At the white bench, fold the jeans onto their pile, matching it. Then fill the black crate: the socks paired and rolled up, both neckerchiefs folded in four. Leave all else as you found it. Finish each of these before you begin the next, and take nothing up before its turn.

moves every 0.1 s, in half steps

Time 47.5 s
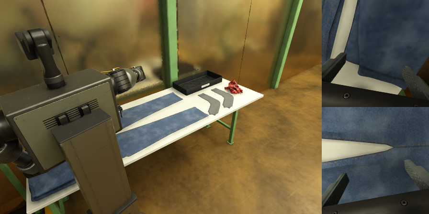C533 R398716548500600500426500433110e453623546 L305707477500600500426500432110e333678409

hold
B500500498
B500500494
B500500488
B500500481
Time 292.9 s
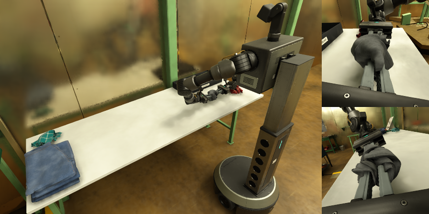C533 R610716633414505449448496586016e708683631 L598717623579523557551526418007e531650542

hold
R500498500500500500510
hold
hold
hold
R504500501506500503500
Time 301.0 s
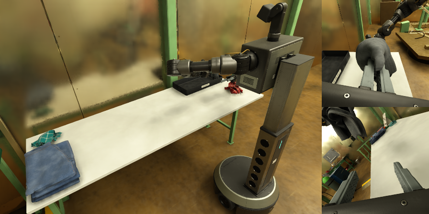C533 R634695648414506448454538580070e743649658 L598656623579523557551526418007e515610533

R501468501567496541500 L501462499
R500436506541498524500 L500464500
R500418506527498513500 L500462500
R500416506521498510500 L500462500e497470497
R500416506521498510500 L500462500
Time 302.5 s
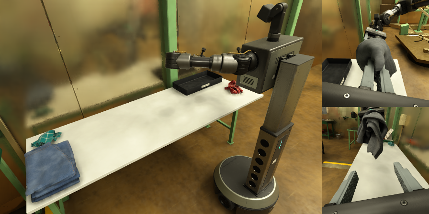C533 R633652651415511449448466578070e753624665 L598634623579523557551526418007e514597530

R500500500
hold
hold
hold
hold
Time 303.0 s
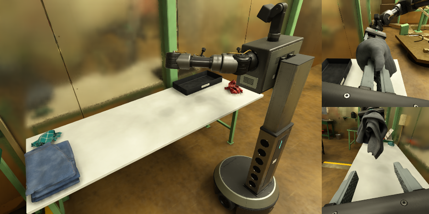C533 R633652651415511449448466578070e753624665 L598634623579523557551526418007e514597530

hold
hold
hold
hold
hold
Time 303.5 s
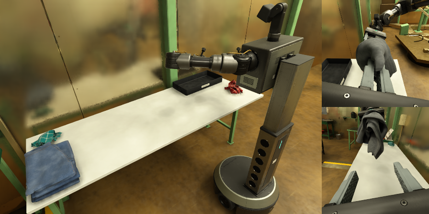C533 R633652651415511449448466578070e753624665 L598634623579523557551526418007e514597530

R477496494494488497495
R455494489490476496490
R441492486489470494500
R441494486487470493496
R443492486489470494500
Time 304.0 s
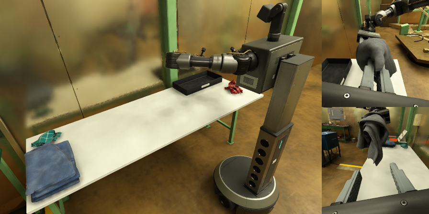C533 R623651649426509433433474570056e737626670 L598634623579523557551526418007e514597530

R450492485489472494500
R467494490493482496500
hold
hold
hold
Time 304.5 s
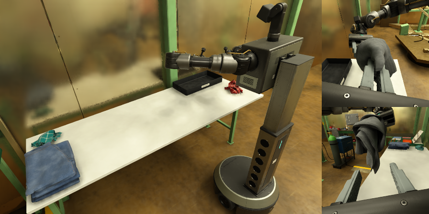C533 R616650647436507423424479561056e723625672 L598634623579523557551526418007e514597530

hold
hold
hold
hold
R491500486500498500500
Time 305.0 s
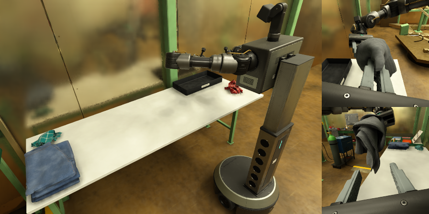C533 R616650647436507423424479562056e723625672 L598634623579523557551526418007e514597530

R484502473499496501497
R477502466499496501500
R476502468499496501500
R476500468500496500500
R477502466500494500500
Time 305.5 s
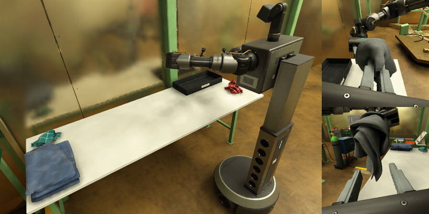C533 R611651639439506421422479559053e718627672 L598634623579523557551526418007e514597530

R480502466
R480502469499496501500
R487500482
hold
hold
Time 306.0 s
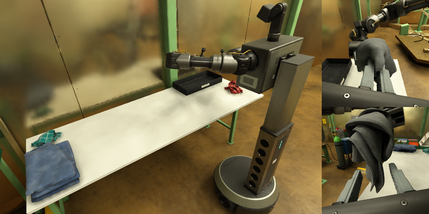C533 R607651634441505419420479557053e714629672 L598634623579523557551526418007e514597530

R501500499500500500485
hold
hold
R500500500
R500500500500500500486
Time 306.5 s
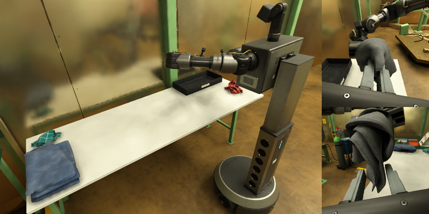C533 R607651633441505419420479557031e714629672 L598634623579523557551526418007e514597530

hold
hold
hold
R500500500500500500486
hold
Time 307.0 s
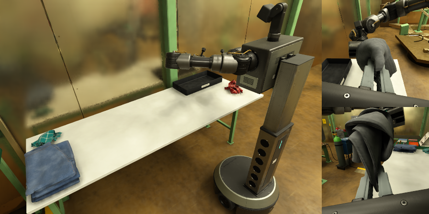C533 R607651634441505419420479557010e714629672 L598634623579523557551526418007e514597530

hold
hold
R500498500500500500490
hold
hold
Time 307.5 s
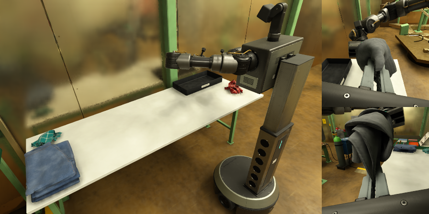C533 R607651634441505419420479557004e713629672 L598634623579523557551526418007e514597530

R501500499
hold
hold
R500500500
hold
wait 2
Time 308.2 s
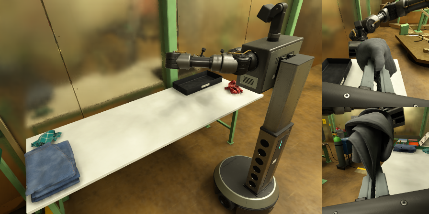C533 R607651634441505419420479557004e714629672 L598634623579523557551526418007e514597530

R500500500500504497500 L499510484
R501500501500508494500 L499522470
R501498501499512493500 L499528462
R500498500499512493500 L500526460
R500500500499512493500 L500526460
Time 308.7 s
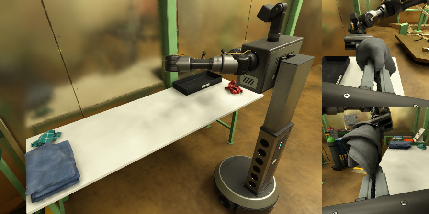C533 R607651634435508424424483563004e717629672 L598640615579523557551526418007e513600525

R500500503499512493500 L499526462
R500500503499512493500 L497528463
R500500503499512493500 L499526465500500500523
R501498501499512493500 L500516477
R501498501500512494500 L499506490500502500540
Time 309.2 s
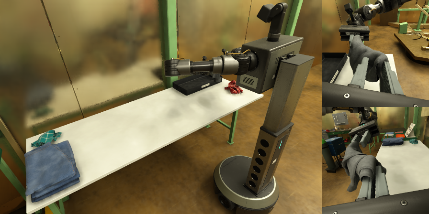C533 R607651634429511431430488570004e721630671 L597645608579523557552526418028e512604517

R500500503499512493500 L494500494500502500528e499490496
R501502504499512493500 L484500493500500500515
L463498492
L442498490
L429496489
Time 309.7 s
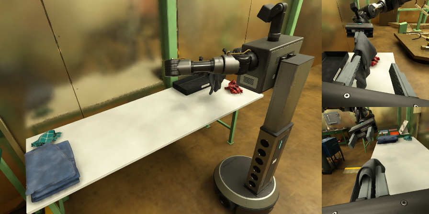C533 R607651635424513436435491575004e724630671 L589645605579523557551526418057e511603512

L426498489
L426496492
L431496493500500500503
L431496493
L435496492e503490480
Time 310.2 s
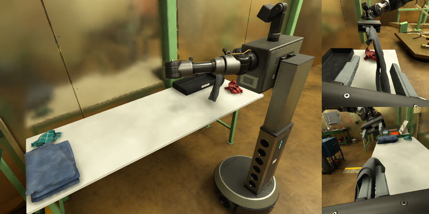C533 R607651635424513436435491575004e724630671 L572644604579523557551526418060e512602502

L458498494
L483500497
hold
R500498500500502500500
R501498499
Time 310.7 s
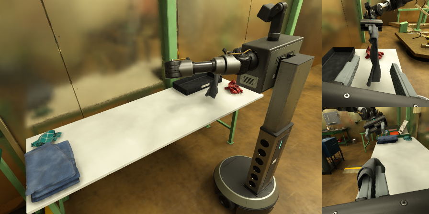C533 R607651635424514436435491576004e724629671 L566644603579523557551526418060e512601501

hold
R500500500
hold
hold
hold
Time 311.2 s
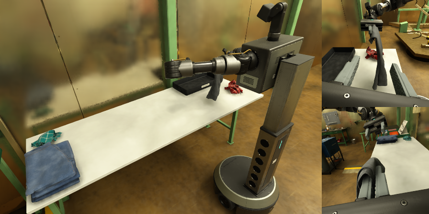C533 R607651635424514436435491576004e724629671 L566644603579523557551526418060e512601501

hold
hold
hold
hold
hold
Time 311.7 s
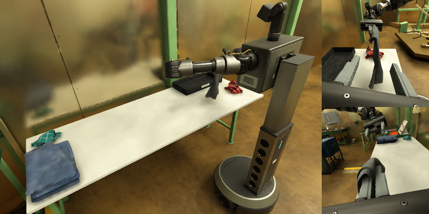C533 R607651635424514436435491576004e724629671 L566644603579523557551526418060e512601501

hold
hold
hold
hold
hold
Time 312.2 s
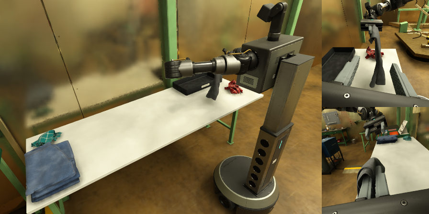C533 R607651635424514436435491576004e724629671 L566644603579523557551526418060e512601501

hold
hold
hold
hold
hold
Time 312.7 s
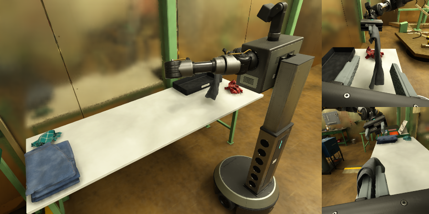C533 R607651635424514436435491576004e724629671 L566644603579523557551526418060e512601501

hold
hold
hold
hold
hold
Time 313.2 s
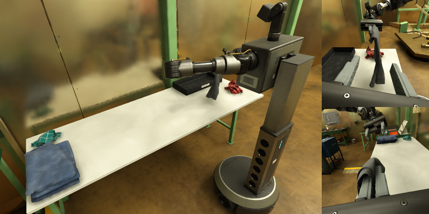C533 R607651635424514436435491576004e724629671 L566644603579523557551526418060e512601501

hold
hold
hold
hold
hold
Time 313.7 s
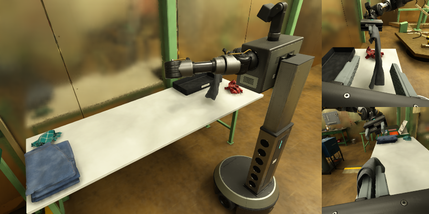C533 R607651635424514436435491576004e724629671 L566644603579523557551526418060e512601501

hold
hold
hold
hold
hold
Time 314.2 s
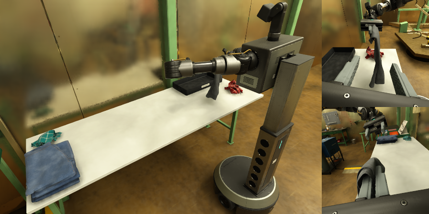C533 R607651635424514436435491576004e724629671 L566644603579523557551526418060e512601501

hold
hold
hold
hold
hold
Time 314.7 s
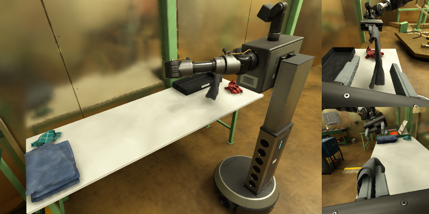C533 R607651635424514436435491576004e724629671 L566644603579523557551526418060e512601501

hold
hold
hold
hold
hold
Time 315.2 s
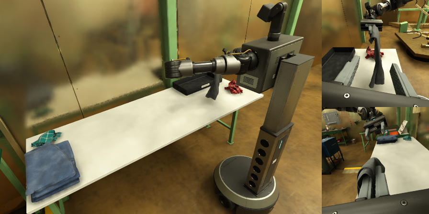C533 R607651635424514436435491576004e724629671 L566644603579523557551526418060e512601501

hold
hold
hold
hold
hold
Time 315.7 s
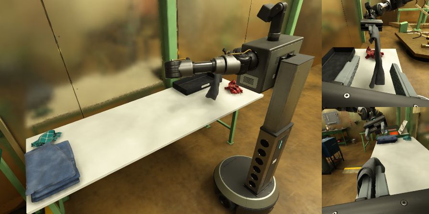C533 R607651635424514436435491576004e724629671 L566644603579523557551526418060e512601501

hold
hold
hold
hold
R501502499492506494500 L501504504497500497496
R501502499482512490500 L503510508497500494492
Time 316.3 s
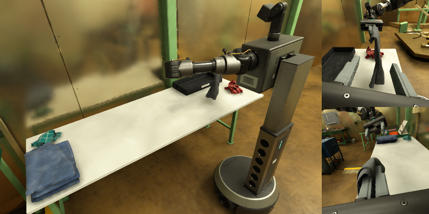C533 R607651635423514437436493577004e725630671 L566644603579523557551525418060e512601501

R501504499477516489500 L503514511496500493500
R501504499477516489500 L503514511496500493496
R501504499479516487500 L501512510497500492500
R501502499476516484500 L501512510497500492496
R500504497462514476500 L501512510496500493500
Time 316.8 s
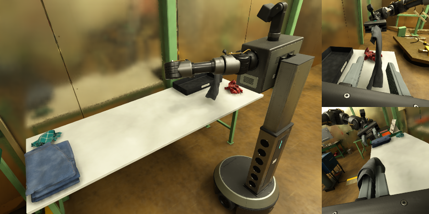C533 R607652634417511446448516584004e729635668 L567648606581519556553519417044e511604506

R500502500448510468500 L501512510496498493496
R500500500439508462500 L501512510497498492500
R500500500438508460500e501506499 L501514510497500492496
R500498500438508460500 L503512511496500493500
R500500500438508460500 L501514510496500493496
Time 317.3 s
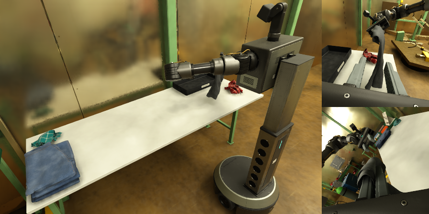C533 R607652634416510447468568565004e730637667 L567651608582516556554512417036e511608509

R501500499438508460500 L501512510496500493500
R501500499438508460500 L501512510497498492496
R500498500438508460500 L503512511497498492500
R500500500438506460500 L501512510496500493496
R500500500438506460500 L501512510496500493500
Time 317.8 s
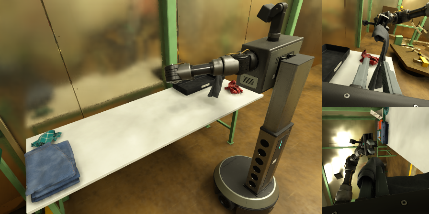C533 R607652634416510447500598519004e730640666 L568654611582512556555506417024e512611513

R500500500438508460500e499504499 L501514510496500493496
R500500500438508460500 L504514510497500492500
R500500500438508460500 L501510510497498492500
R500498500438508460500 L500508506
R501500499438508460500 L500502503
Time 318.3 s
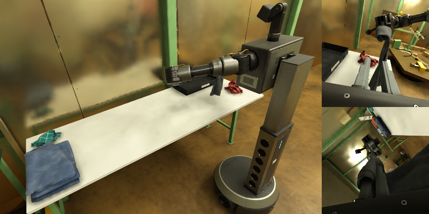C533 R607652634416510447533588465004e730642665 L568657614583508556556500417020e512615515

R501498499438508460500
R501500499438508460500
R500500500438508460500
R500500500438506460500
R500500500438506460500e497506497
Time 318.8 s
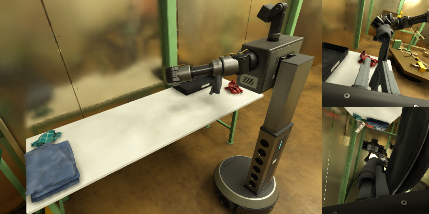C533 R607652634415511448551547428004e730646664 L568657614583508556556500417020e512616516

R500500500438508460500
R500500500438508460500
R500498500441508463500
R500498500462504476500
R501500499484502490500
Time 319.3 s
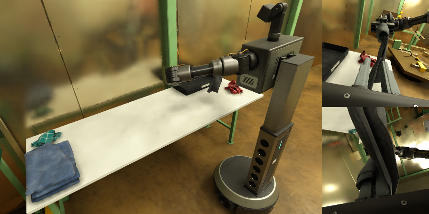C533 R607652634416510447551487415004e729648663 L568657614582508556556500417020e512615516

R500500500
hold
hold
hold
hold
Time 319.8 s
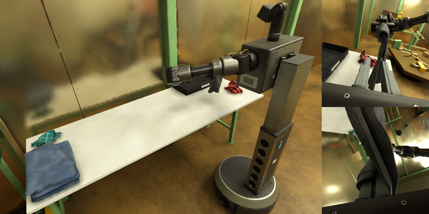C533 R607652634416510447551483415004e729648662 L568657614582508556556500417020e512615516

hold
hold
hold
hold
hold
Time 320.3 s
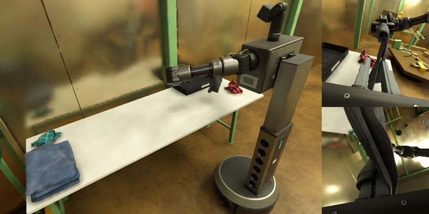C533 R607652634416510447551483415004e729648662 L568657614582508556556500417020e512615516

hold
hold
hold
hold
hold
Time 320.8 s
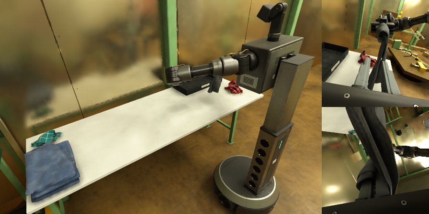C533 R607652634416510448551483415004e729648662 L568657614582508556556500417020e512615516

hold
hold
hold
hold
hold
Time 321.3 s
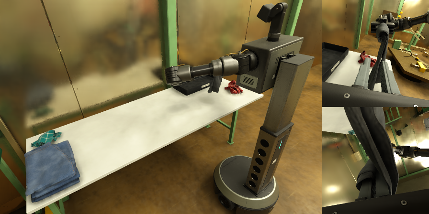C533 R607652634416510448551483415004e729648662 L568657614582508556556500417020e512615516

hold
hold
hold
R501506499486502492500 L500506500
R500514497473502484500 L501512499500500500497
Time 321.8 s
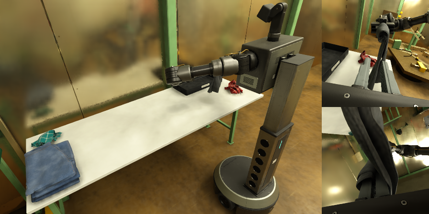C533 R607653634415510448549477416004e729648662 L568658614582508556556500417020e513616516

R500520497467504482500 L501514499
R500520497467504482500 L501514499
R500518497467504482500e500510494 L501514499
R500516497467502482500 L501514499
R501518499467502482500 L501514499
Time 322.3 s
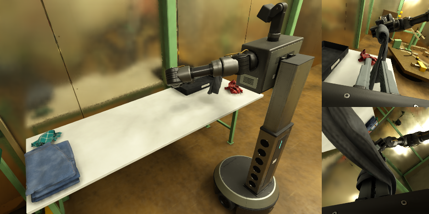C533 R607658633416509447541446426004e729652660 L568661613582508556556500417017e513618516

R501518499469504480500 L501514499500500500497
R500518497467504479500 L501514499
R500516497466504480500 L500514497
R500518497467502482500 L500514497
R500516497467502482500 L501514499
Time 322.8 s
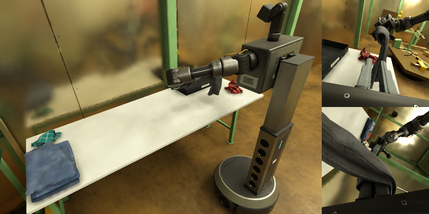C533 R607662633416508447528422444004e729655658 L568665613582508556556500417014e513620517

R500516497469502480500 L501514499
R501516499469504480500 L501514499500500500496
R500516500467504482500 L501514499
R501514499467502482500 L501514499
R500516497469502480500 L501514499
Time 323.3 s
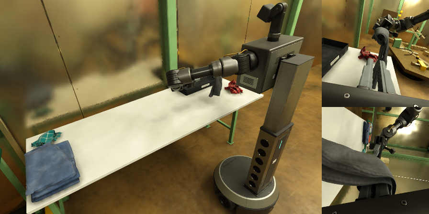C533 R607666633416507447512406468004e729659655 L569669613582508556556500417010e514622518

R500514497467502479500 L501514499
R500514497466504480500 L501514499
R501514499467504482500 L501514499
R501516499469502480500 L501514499500500500503
R501514499469502480500e499504496 L501514499e501502510
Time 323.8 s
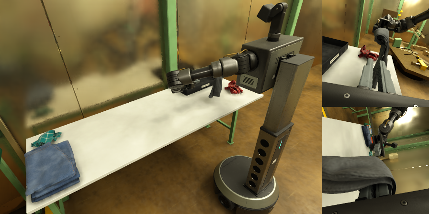C533 R607670632415507447495400496004e728662653 L569672612583508556556500417013e514624518

R500512500469502480500 L500516500e501502510
R500514500466502480500 L500516500500500500494e501504507
R500514497466502480500 L501514499e503510503
R500512497469504480500 L503514497
R500512497469504480500 L501514496
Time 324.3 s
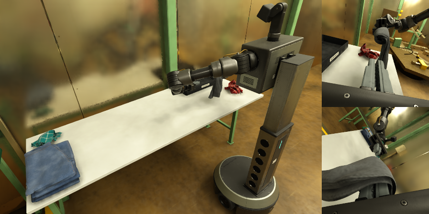C533 R607674632415506448478406525004e728664651 L569676612583508556556500417005e515626520

R501514499469502480500 L501514499
R501514499467502482500 L500514500
R500512500467504482500 L501514499500500500495
R500512497469504480500 L501514499
R500512497467502479500 L501514499
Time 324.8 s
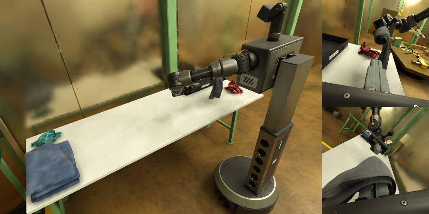C533 R607677631415506448464421550004e728668648 L569680612583508556556500417000e516628521

R499510499469502480500e487526476 L500514500
R499510499467502482500e470556445 L501514499
R499510499467504482500e448576417 L501508499
R500510500467504479500e421578401
R501510499469502480500e398566398
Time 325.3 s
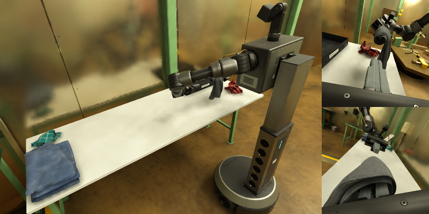C533 R607680632414505449455446571004e718681633 L569682611583508556556500417000e516629521

R501512496476500484500e409542424
R499510496486500492500e446518460
Re480504489
R501500501
hold
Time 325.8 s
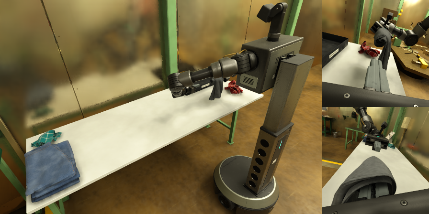C533 R607681631414505449452454575004e706687623 L569682612583508556556500417000e516629521

L500500500
hold
hold
hold
L500500500
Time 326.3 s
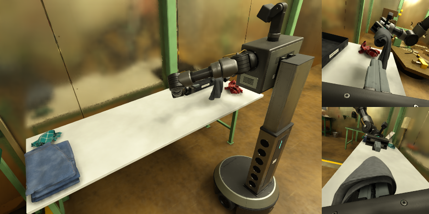C533 R607681631414505449452454575004e706687623 L569682612583508556556500417000e516630521

hold
hold
hold
hold
hold
